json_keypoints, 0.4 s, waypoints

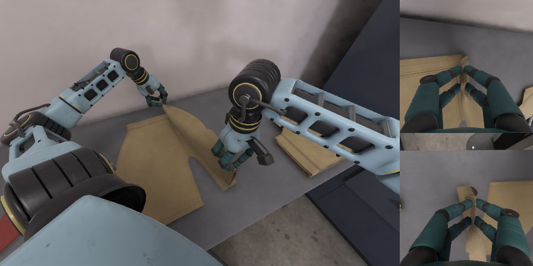R 346 114 378, 0 0 -100, -88 47 0, 1, tips 18 4 129, 19 21 129, -19 19 129, -19 3 128. L 460 523 319, 42 -7 -91, 80 -46 40, 0, tips 19 3 132, 19 -14 130, -19 -16 129, -19 2 131. Base. Head 37 49. Camera 114 51 739, 52 40 -75, 60 -80 0
{"right": {"points": [345.7, 114.6, 497.8, 354.8, 109.2, 377.8, 336.5, 118.9, 377.8], "thumb": [18.0, 4.3, 128.6], "index": [18.6, 21.2, 129.4], "middle": [-18.6, 19.3, 129.2], "ring": [-18.6, 3.4, 127.8]}, "left": {"points": [409.7, 531.8, 427.4, 467.7, 518.8, 322.7, 451.6, 528.1, 314.6], "thumb": [18.6, 2.5, 131.7], "index": [18.6, -14.0, 130.1], "middle": [-18.6, -15.6, 129.2], "ring": [-18.6, 2.5, 131.1]}, "base": [0.0, 0.0, 0.000], "head": [0.649, 0.851]}

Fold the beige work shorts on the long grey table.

{"right": {"points": [346.3, 114.2, 497.7, 354.9, 109.0, 377.7, 337.3, 118.4, 377.7], "thumb": [18.6, 25.8, 111.5], "index": [18.6, -16.7, 108.4], "middle": [-18.6, -16.7, 108.6], "ring": [-18.6, 33.4, 100.8]}, "left": {"points": [409.8, 531.7, 427.5, 467.9, 518.9, 322.8, 451.5, 528.2, 314.6], "thumb": [18.6, -26.0, 110.8], "index": [18.6, 26.0, 102.5], "middle": [-18.6, 20.6, 105.5], "ring": [-18.6, -34.9, 98.8]}, "base": [-63.5, 34.0, 0.000]}
